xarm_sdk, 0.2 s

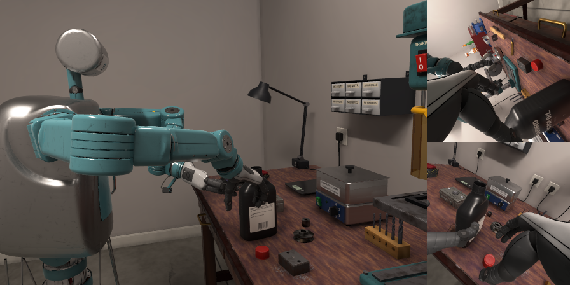R 524 -234 161, -6 34 -94, 99 17 0, 66, tips 15 6 124, 21 87 126, 4 87 125. L 506 -122 177, 93 12 -35, -13 99 -1, 96, tips 15 10 124, 21 -103 125, 4 -104 125. Camera 296 -1017 462, 19 97 -16, 98 -21 -6
right.set_servo_cartesian([524.2, -233.9, 161.2, -179.8, -20.0, 99.5])
right.set_gripper_position(583)
right.move_thumb(15.1, 6.0, 124.4)
right.move_index(21.5, 86.7, 125.5)
right.move_middle(4.4, 87.2, 125.0)
left.set_servo_cartesian([505.7, -121.5, 177.0, -177.9, 69.6, -170.4])
left.set_gripper_position(850)
left.move_thumb(15.0, 10.1, 123.7)
left.move_index(20.9, -103.1, 125.1)
left.move_middle(4.1, -104.0, 125.4)

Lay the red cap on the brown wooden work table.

right.set_servo_cartesian([515.5, -233.8, 170.8, -179.5, -20.1, 99.5])
right.set_gripper_position(587)
right.move_thumb(15.2, 5.6, 124.4)
right.move_index(21.4, 86.9, 125.5)
right.move_middle(4.5, 87.1, 125.0)
left.set_servo_cartesian([480.1, -124.9, 194.2, -178.0, 69.7, -170.4])
left.move_thumb(15.1, 10.1, 123.9)
left.move_index(21.2, -104.6, 124.8)
left.move_middle(4.1, -103.6, 125.4)
